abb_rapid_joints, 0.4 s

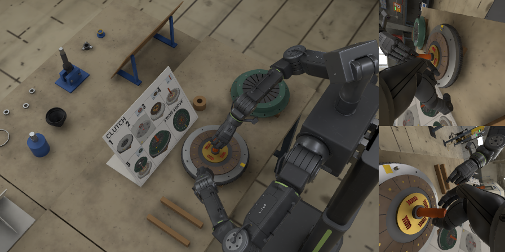R joints 56 20 -87 102 48 -44 -28, 427 111 148, 45 12 -89, -26 96 0, 28, tips 11 18 104, 17 59 105, 3 59 105, -10 53 102, -23 56 92. L joints 0 76 -34 118 74 -30 -74, 400 290 119, 51 13 -85, -1 99 15, 29, tips 13 -10 91, 13 -68 91, 5 -36 62, -8 -34 56, -18 -33 50. Torso joints 892. Base. Camera -35 920 1752, 32 -42 -85, -82 -58 -2
T_ROB_R: MoveAbsJ [56.3,19.8,-87.4,102.3,48.1,-43.6,-28.4], vmax, fine, tool0;
T_ROB_R: g_MoveTo 28.5;
T_ROB_R: Set_thumb [11.1,17.9,104.2];
T_ROB_R: Set_index [17.2,59.0,105.4];
T_ROB_R: Set_middle [2.9,58.9,104.9];
T_ROB_R: Set_ring [-10.5,53.2,102.3];
T_ROB_R: Set_little [-23.0,56.0,91.7];
T_ROB_L: MoveAbsJ [0.0,76.2,-34.3,118.2,74.1,-29.8,-73.6], vmax, fine, tool0;
T_ROB_L: g_MoveTo 29.5;
T_ROB_L: Set_thumb [13.0,-10.4,90.6];
T_ROB_L: Set_index [13.0,-68.4,91.0];
T_ROB_L: Set_middle [5.3,-36.4,62.4];
T_ROB_L: Set_ring [-8.0,-33.7,55.8];
T_ROB_L: Set_little [-17.8,-33.1,50.0];
Set_torso [892.2];
Set_base [0.0,0.0,0.0];

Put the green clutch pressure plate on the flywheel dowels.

T_ROB_R: MoveAbsJ [56.6,28.7,-87.6,116.5,30.8,-41.0,-33.0], vmax, fine, tool0;
T_ROB_R: g_MoveTo 41.4;
T_ROB_R: Set_thumb [12.1,11.6,104.2];
T_ROB_R: Set_index [17.2,66.6,105.3];
T_ROB_R: Set_middle [2.9,65.9,104.9];
T_ROB_R: Set_ring [-10.5,66.6,102.4];
T_ROB_R: Set_little [-23.1,68.8,92.0];
T_ROB_L: MoveAbsJ [-18.2,72.5,-31.4,121.5,37.9,1.0,-79.5], vmax, fine, tool0;
T_ROB_L: Set_thumb [13.0,-10.1,90.3];
T_ROB_L: Set_index [13.0,-68.3,91.0];
T_ROB_L: Set_middle [5.3,-37.0,61.9];
T_ROB_L: Set_ring [-8.0,-33.7,55.0];
T_ROB_L: Set_little [-17.6,-33.2,50.0];
Set_base [0.0,-0.1,0.0];
